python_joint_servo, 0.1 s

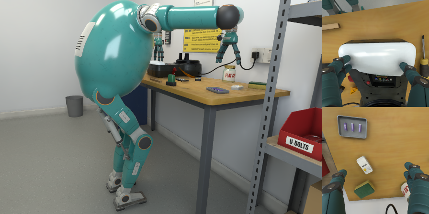R joints 70 82 -31 110 -89 101 139, 470 -341 895, 0 0 -100, 9 100 0, 126, tips 0 -75 145, 12 74 146, -12 74 146. L joints -27 136 55 133 108 -62 -31, 347 209 882, 0 -1 -100, 20 98 -1, 112, tips 0 65 146, 12 -64 147, -12 -63 147. Torso joints 392. Base. Camera -427 -1149 936, 50 83 -26, 86 -51 3
right.servo_j([1.223, 1.439, -0.537, 1.914, -1.560, 1.766, 2.425])
right.gripper.move(0.126)
right.move_thumb(0.000, -0.075, 0.145)
right.move_index(0.012, 0.074, 0.146)
right.move_middle(-0.012, 0.074, 0.146)
left.servo_j([-0.478, 2.377, 0.955, 2.321, 1.887, -1.086, -0.541])
left.gripper.move(0.112)
left.move_thumb(0.000, 0.065, 0.146)
left.move_index(0.012, -0.064, 0.147)
left.move_middle(-0.012, -0.063, 0.147)
torso.move(0.392)
base.move(0.000, 0.000, 0.000)

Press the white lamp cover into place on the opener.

right.servo_j([1.228, 1.433, -0.541, 1.910, -1.562, 1.770, 2.425])
right.move_index(0.012, 0.073, 0.146)
left.servo_j([-0.500, 2.388, 0.938, 2.319, 1.860, -1.056, -0.535])
left.move_index(0.012, -0.065, 0.146)
left.move_middle(-0.012, -0.064, 0.147)
